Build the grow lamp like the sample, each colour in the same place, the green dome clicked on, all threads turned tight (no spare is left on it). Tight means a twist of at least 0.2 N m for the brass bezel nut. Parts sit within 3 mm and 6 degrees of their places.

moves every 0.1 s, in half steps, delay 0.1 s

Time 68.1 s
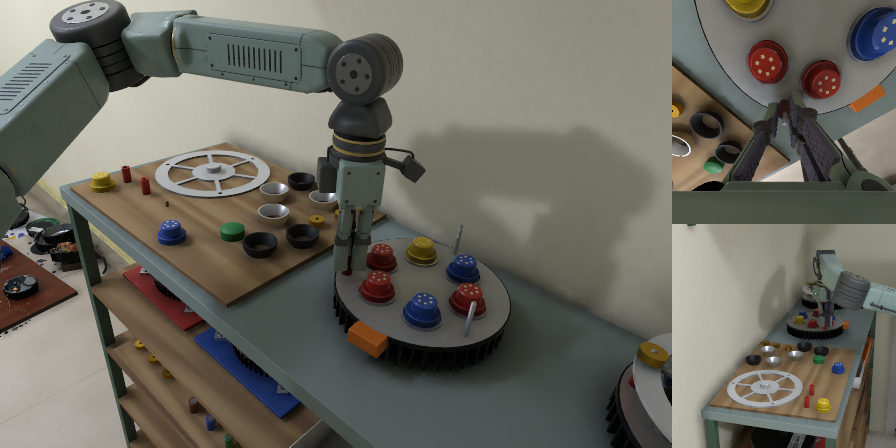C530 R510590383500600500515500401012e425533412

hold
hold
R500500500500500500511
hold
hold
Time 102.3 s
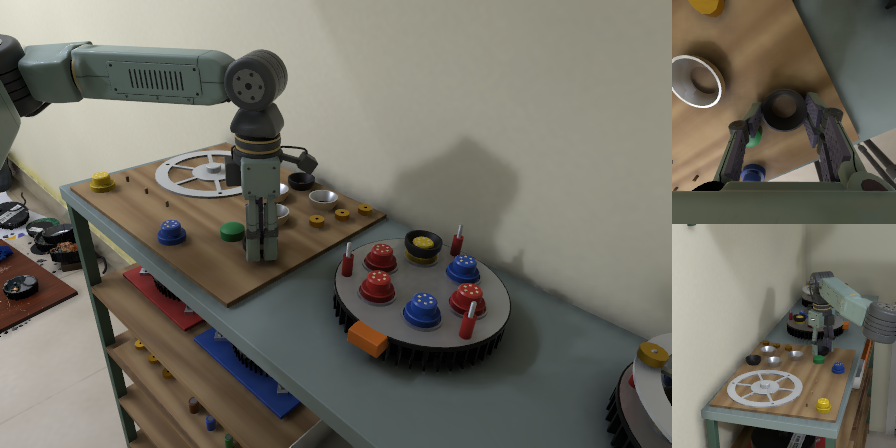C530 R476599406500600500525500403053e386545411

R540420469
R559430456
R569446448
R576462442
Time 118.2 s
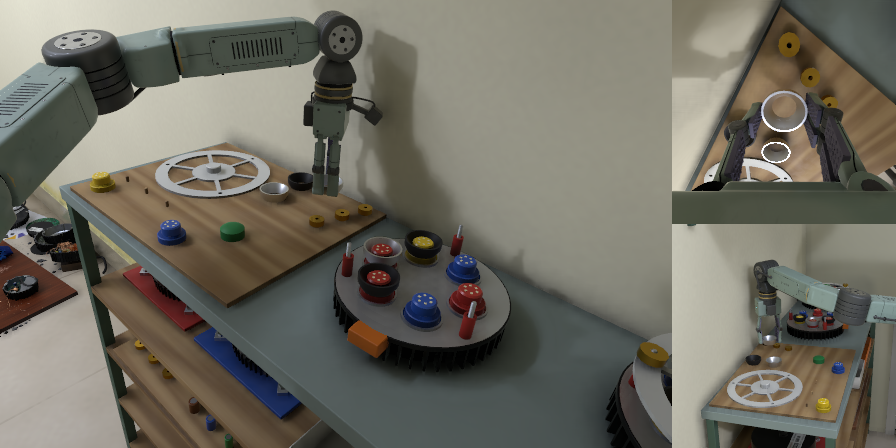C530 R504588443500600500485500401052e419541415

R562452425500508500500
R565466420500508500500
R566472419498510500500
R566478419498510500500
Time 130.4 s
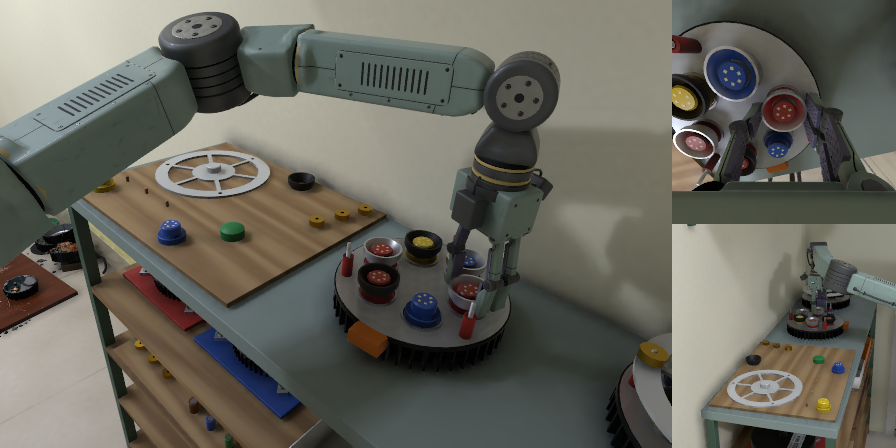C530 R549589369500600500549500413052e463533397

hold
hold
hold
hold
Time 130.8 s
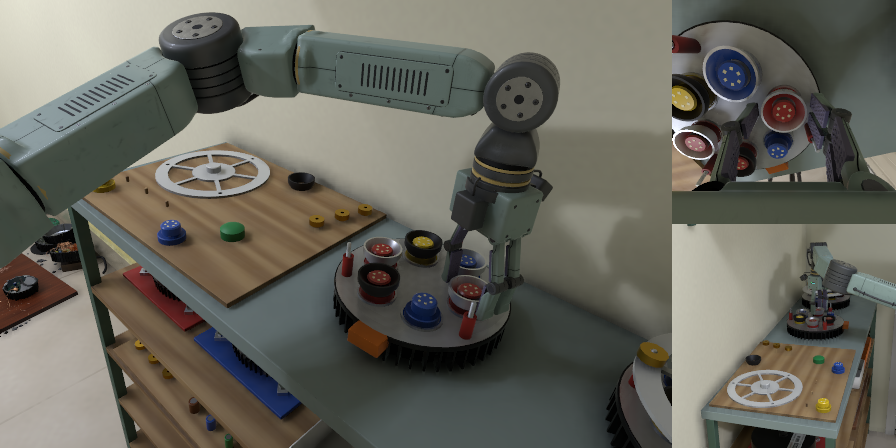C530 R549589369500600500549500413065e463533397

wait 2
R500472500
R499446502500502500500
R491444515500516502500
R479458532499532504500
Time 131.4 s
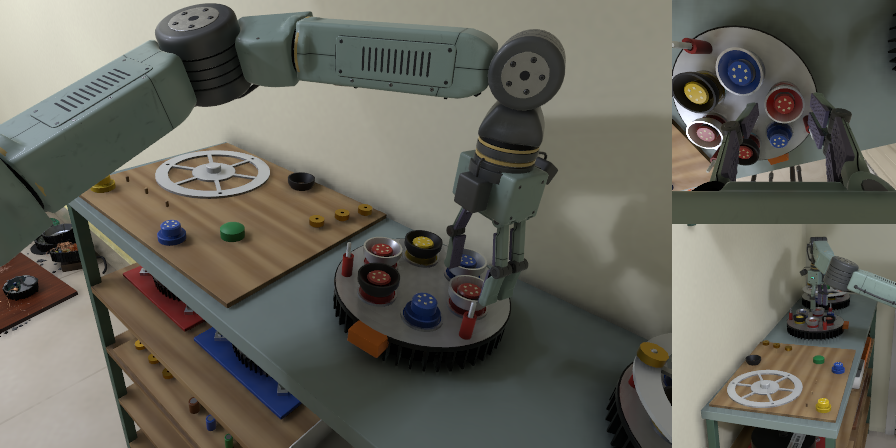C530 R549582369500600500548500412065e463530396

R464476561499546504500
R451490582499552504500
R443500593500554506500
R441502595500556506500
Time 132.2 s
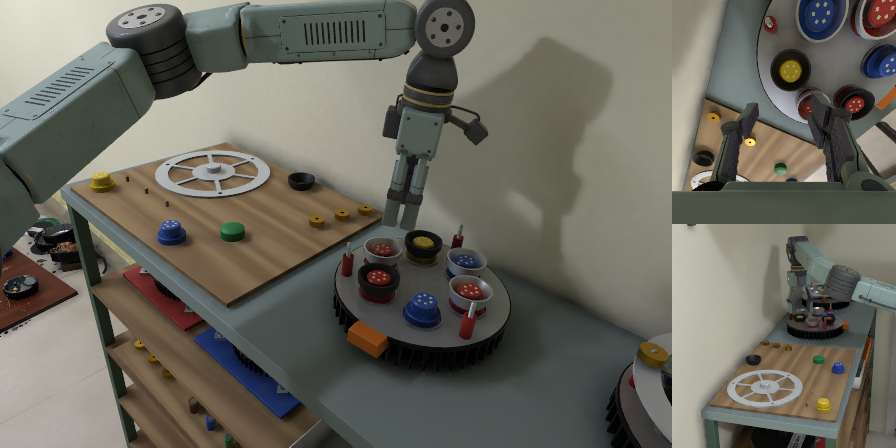C530 R528579403493600501475500403064e444533407

R443510593503556505500
R443510593503556505500
R443510593503556503500
R443512593503556503500
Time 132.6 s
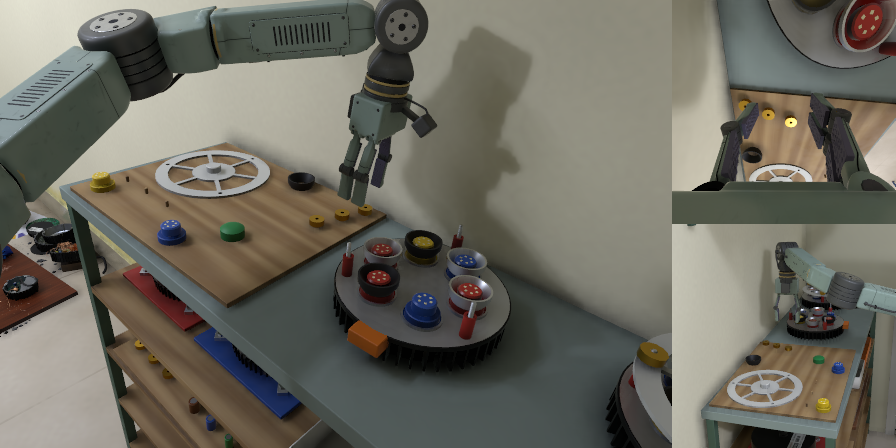C530 R515581423492599507438500421064e433535411

R443514595505556503500
R443514595505556505500
R443514595505556505500
R443516593505556503500
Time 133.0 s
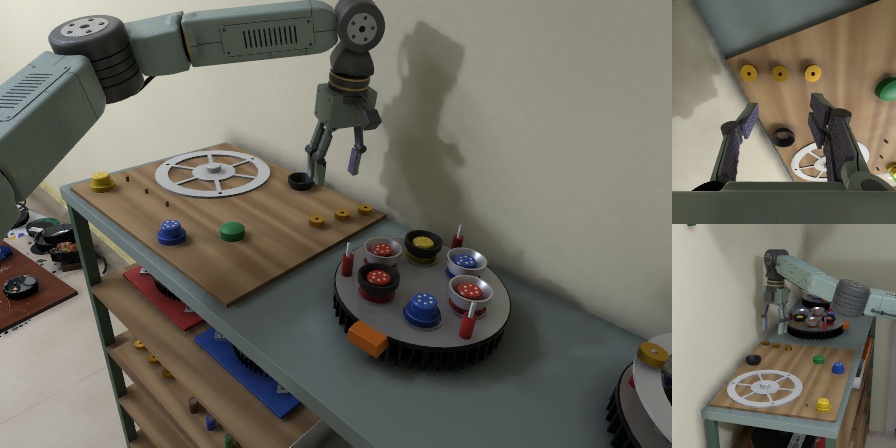C530 R503584443493599512412500452065e422538414

R443518593506556500500
R446520590506556500500
R455522575506556500500
R468522553506552500500
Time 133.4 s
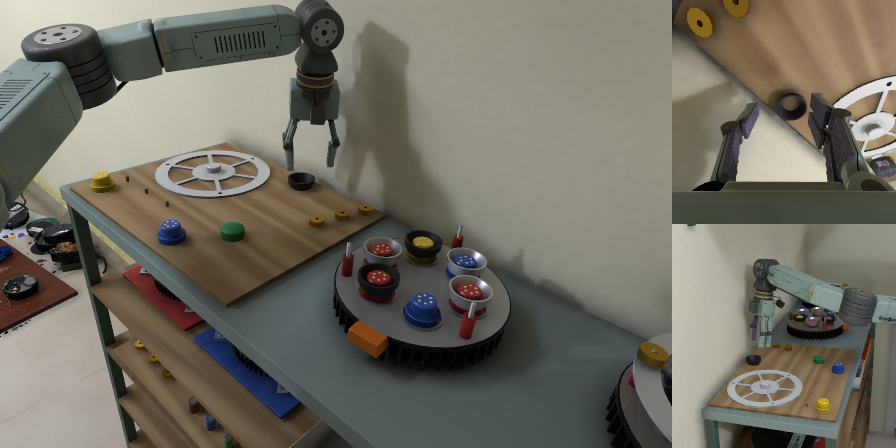C530 R490588463499598518400500496065e410542415

R484514527504534501500
R496504509
R500500500
hold
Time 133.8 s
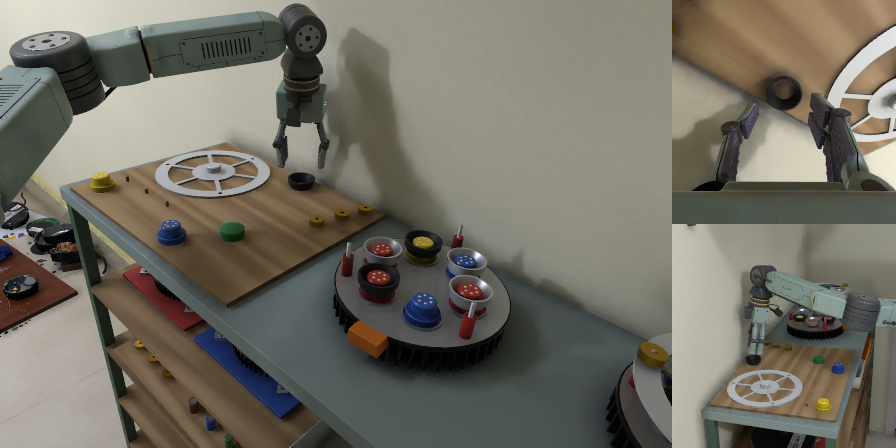C530 R488590467502598520401500511065e407544415

hold
hold
R500514500
R500530498e495522503
R500540498
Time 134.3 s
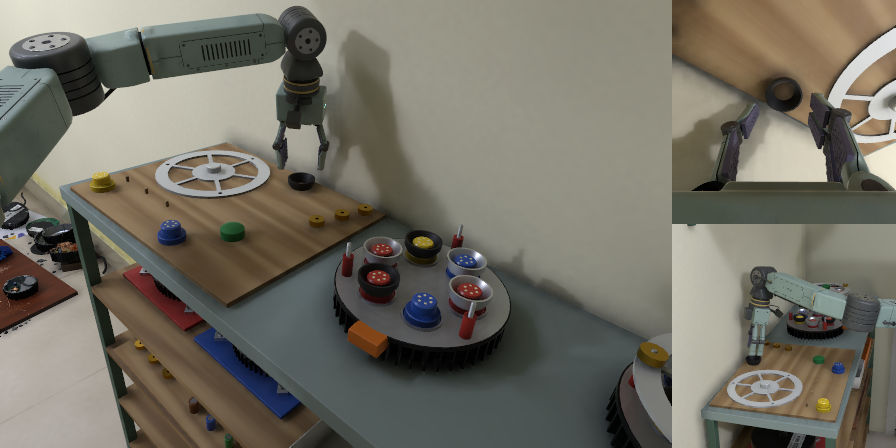C530 R488593467502598520401500511064e406546416

R500538500
R500528500
R500518500
R500508500
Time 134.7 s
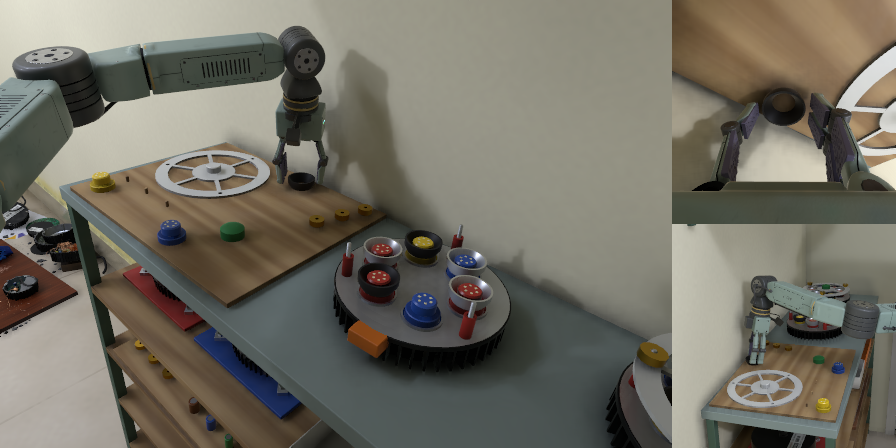C530 R488599467502598520401500511065e406549416

hold
hold
R500500500500500500485
hold
hold
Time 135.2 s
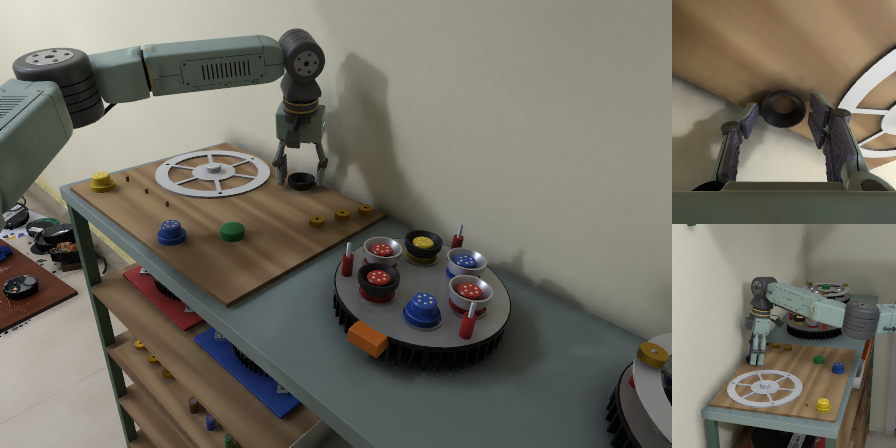C530 R488600467502598520401500511062e406549416

hold
hold
hold
R500500500500500500495
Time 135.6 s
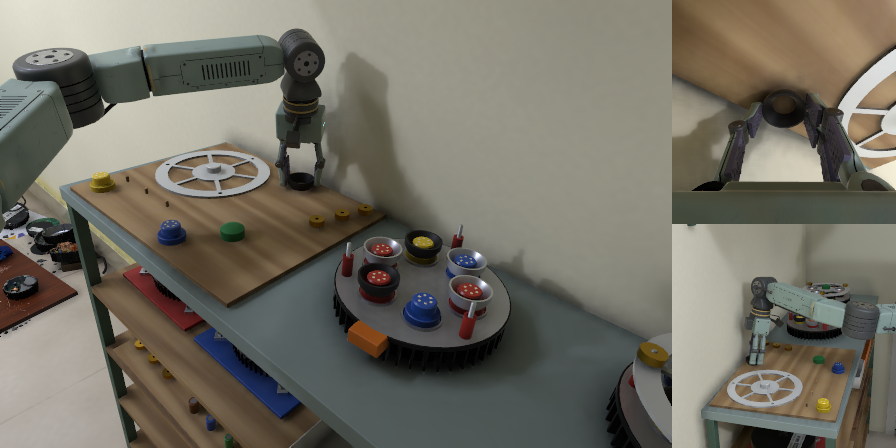C530 R488600467502598520401500511053e406549416

hold
hold
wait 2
R501474498500498500500
R504448491500492500500
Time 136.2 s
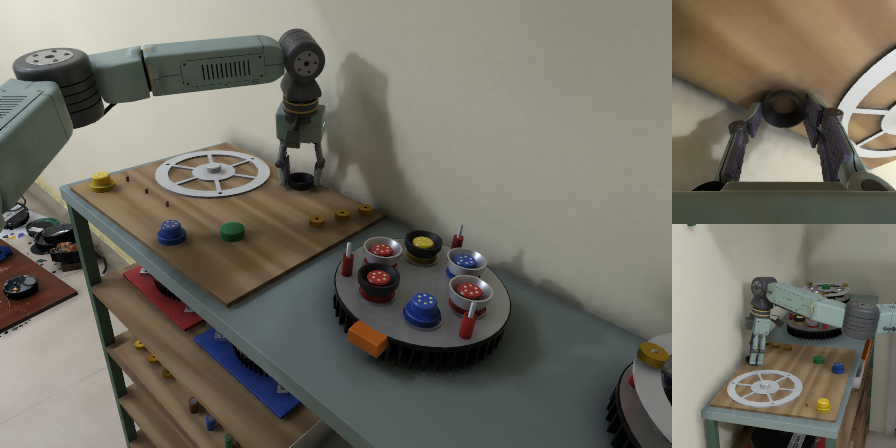C530 R488599467502598520401499511053e406549416

R515434468500484500500
R526436440500476500500
R534446421500472500500
R538458412498472500500
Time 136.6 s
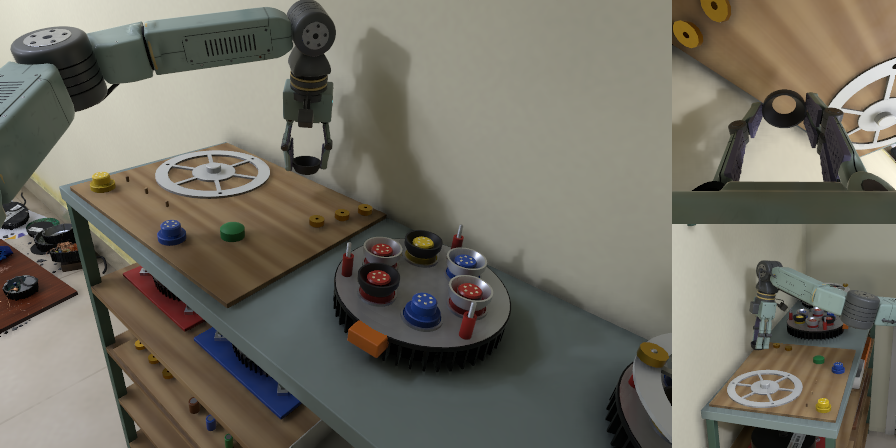C530 R492586458499598520400500498053e408542415

R541468407498472500500
R541474407500472500500
R542480403500472500500
R542482403498474500500
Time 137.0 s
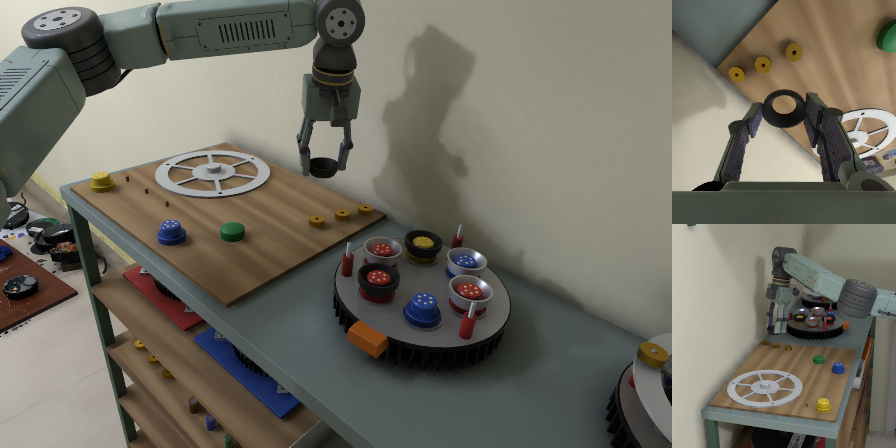C530 R500580439495598520403500477053e414536414

R542484403498472500500
R542486405498472500500
R542488403500472500500
R542488403500472498500
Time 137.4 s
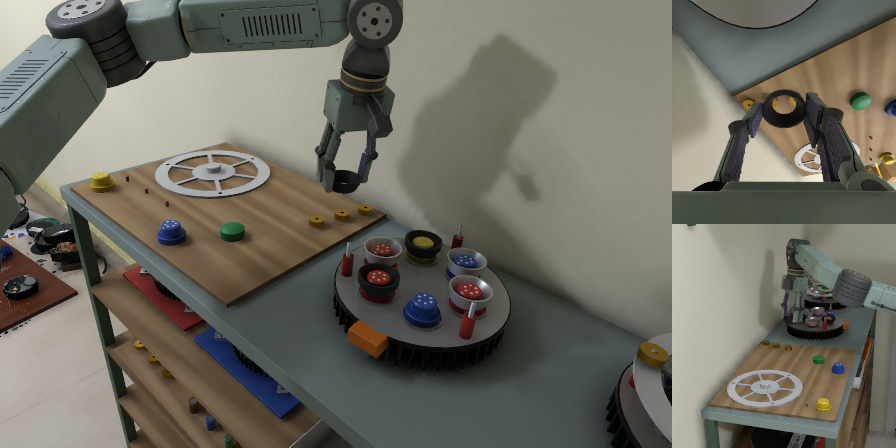C530 R509576418491598518409500458053e424532412

R542490403500472498500e560492485
R544492403498472500500e565494482
R544496403498472500500
R543496401500472500500
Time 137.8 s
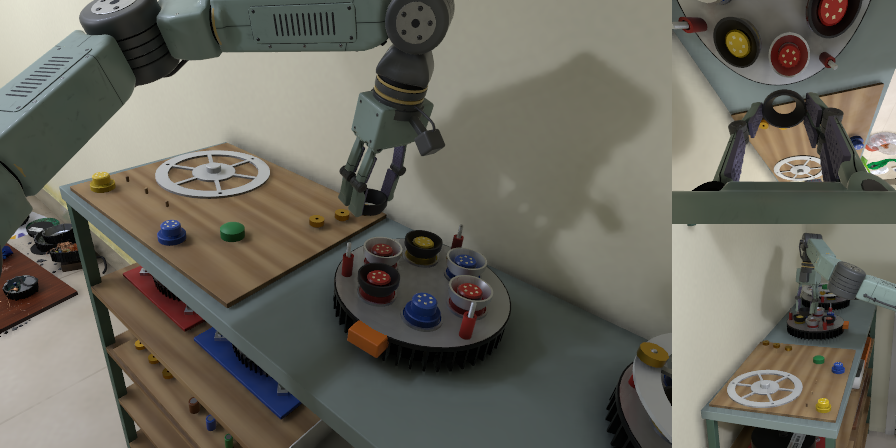C530 R518574398488598516420500440053e437529408

R542498403500472500500
R542498403500472500500
R542502405500474498500
R540504405500474498500
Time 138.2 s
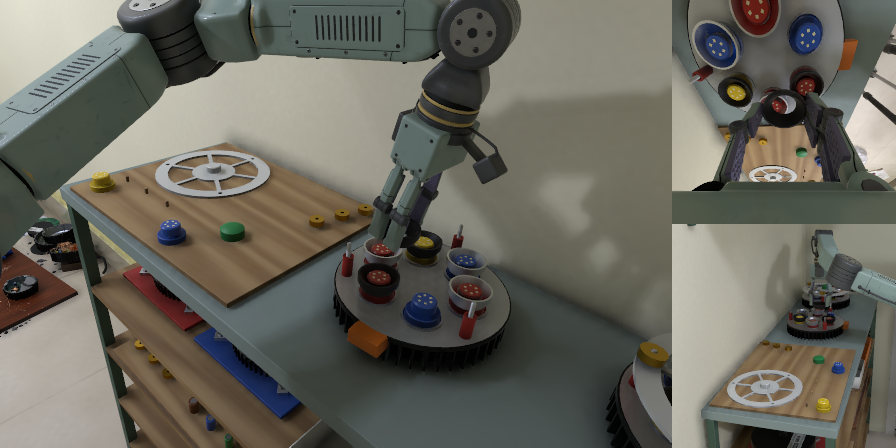C530 R527574377484598514433500425053e451526401

R533510424500472498500
R525514442498474500500
R514510472498484500500
hold
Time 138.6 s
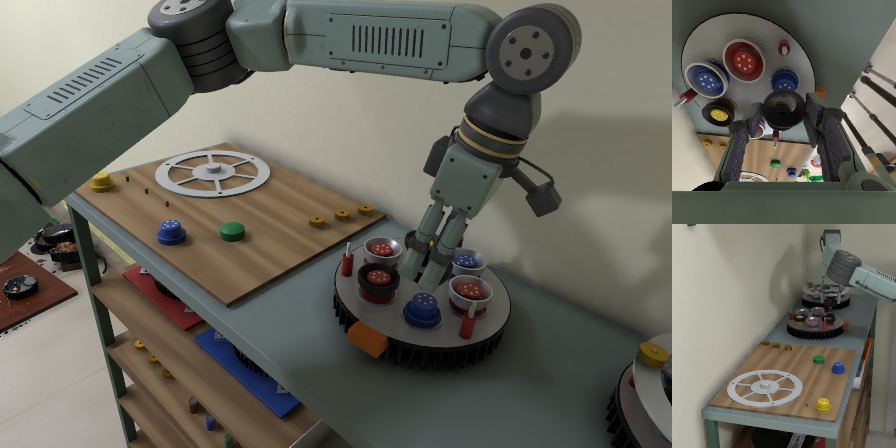C530 R534576362482598510448500414053e463526394

R498500500500498498500
R498500500
hold
R502502500
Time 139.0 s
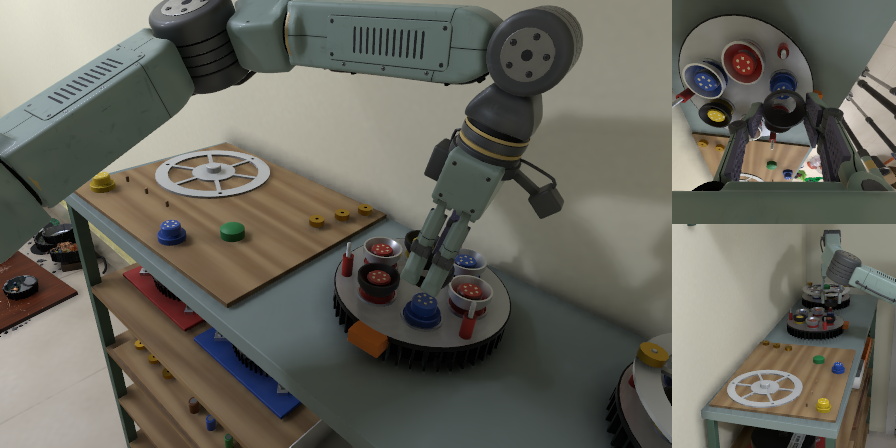C530 R534576362483598510450500414053e463526394

R500516502
R500530502
R500536502
R500532502
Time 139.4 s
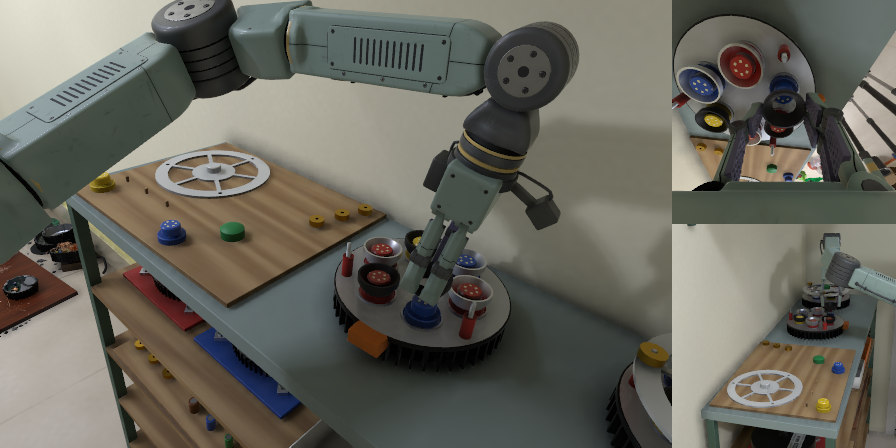C530 R534581362483598510450500414053e463528395

R500532500
R500528500
R500524500
R500516500
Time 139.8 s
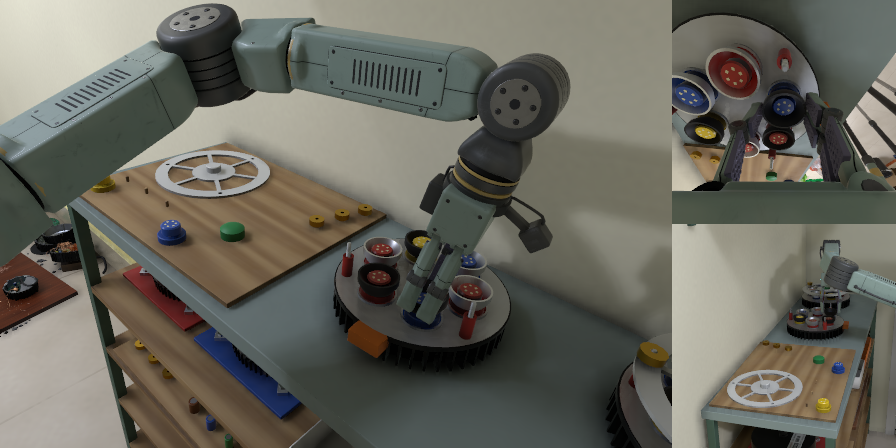C530 R534587362483598510450500414053e464530396

hold
R500502500
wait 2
R500500500500500500511
hold
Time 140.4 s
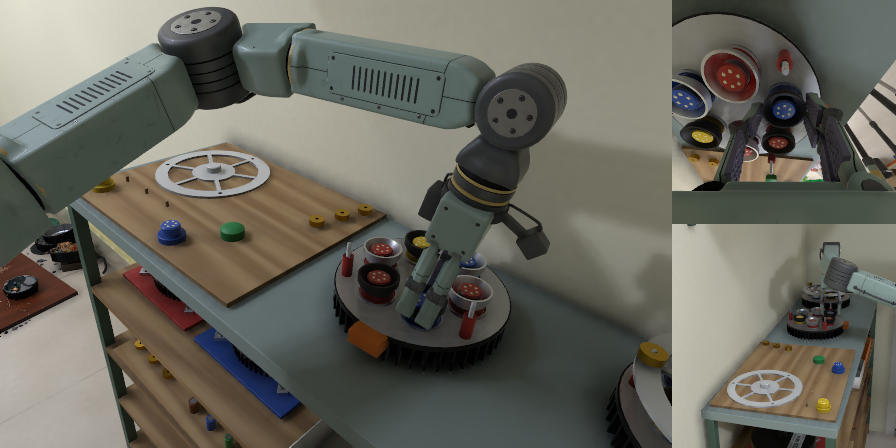C530 R534588362483598510450500414053e464531396

hold
hold
hold
hold
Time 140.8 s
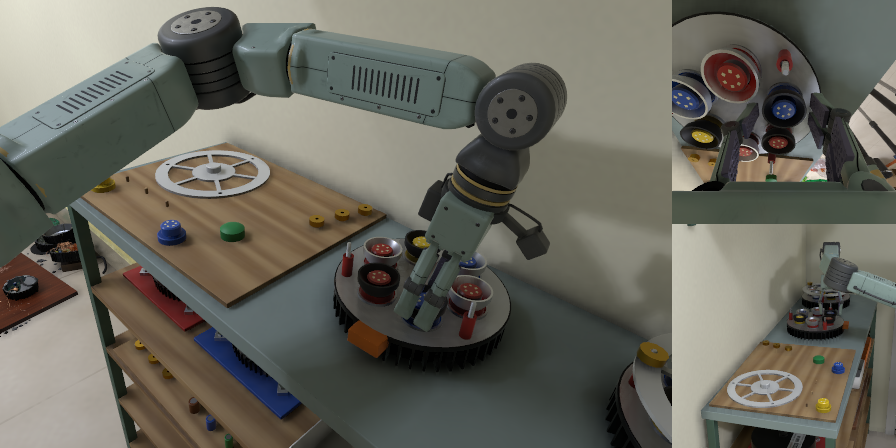C530 R534588362483598510450500414064e464531396

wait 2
R500474500
R499448502500500500478
R488442511500498500500
R478454526500496498500
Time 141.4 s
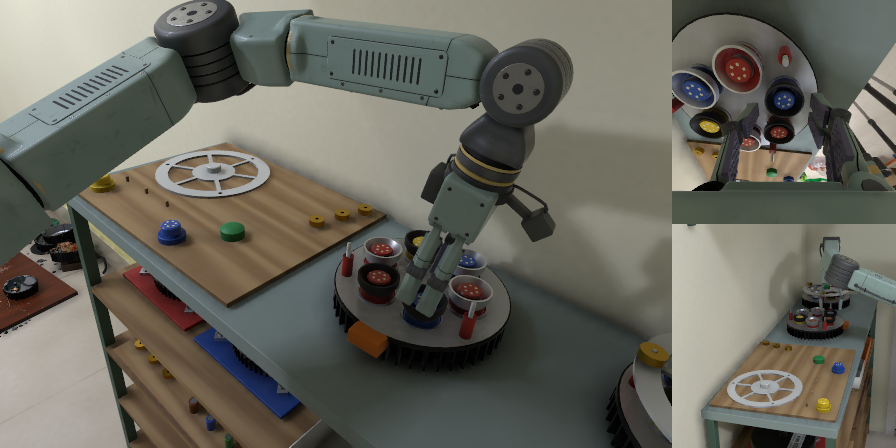C530 R534582363483598510450500414063e463529396

R460472553500494498500
R442484574497494497500
R433496585497492497500
R433500585497492497500
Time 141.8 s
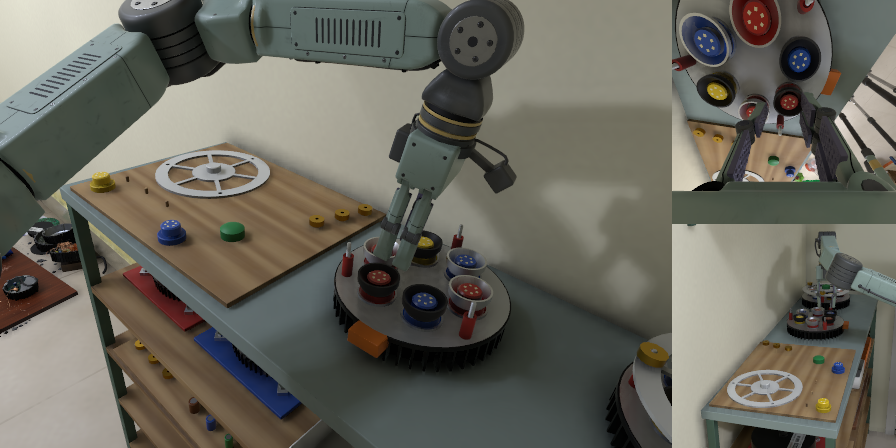C530 R522576377485599508454500411042e447526403

R433502585500492498500
R434504582500494498500
R433506585500494498500
R434506582497492497500
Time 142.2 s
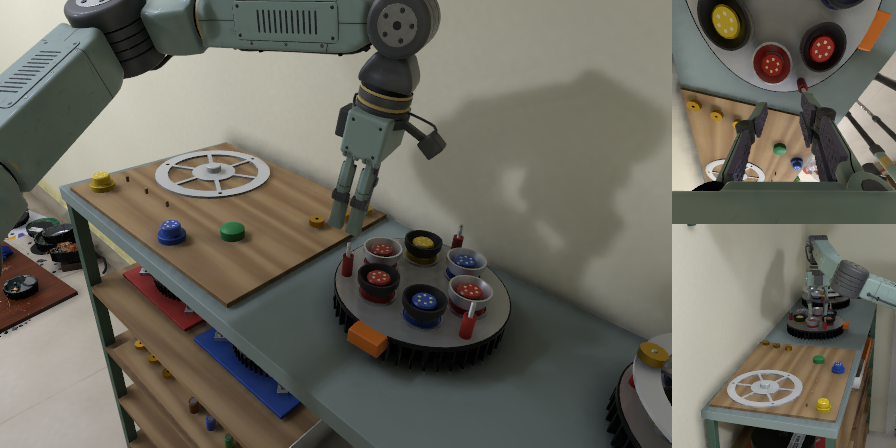C530 R510577392487599506458500409042e433527408

R433508585497492497500
R433508585500494498500
R434508582500494498500
R433510585500492498500
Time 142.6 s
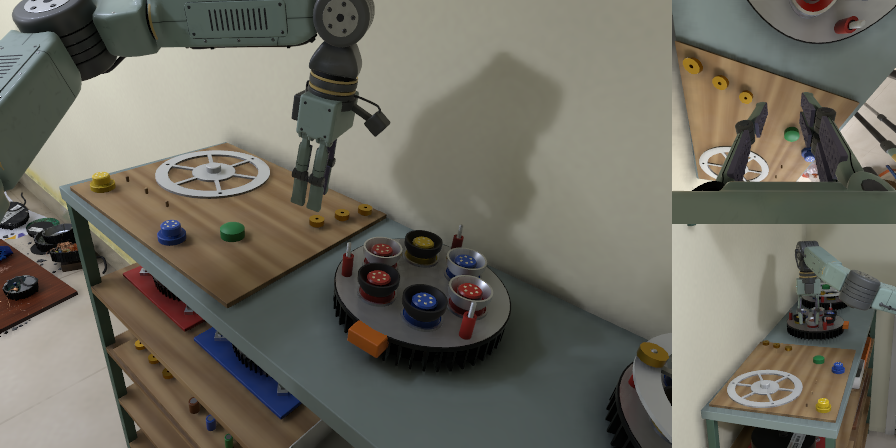C530 R494579412490599504463500407042e410531412

R433510585499492496500
R433510585499492496500
R434510582500492498500
R434512582500492498500
